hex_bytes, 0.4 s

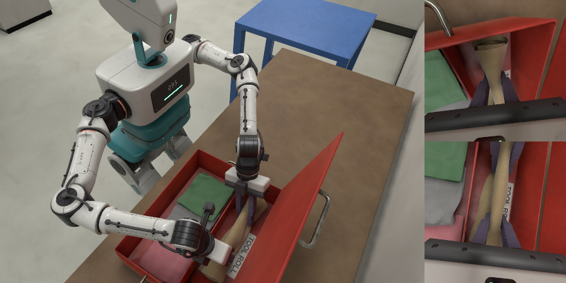R 43 865 295, 37 92 14, 83 -26 -50, 26. L 111 865 409, 2 91 -42, 82 -25 -51, 27. Base. Camera 904, 0 76 65, 100 -1 0

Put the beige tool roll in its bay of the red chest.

7E87FB82E800800800D5F8137F6833800800800D5C800800800
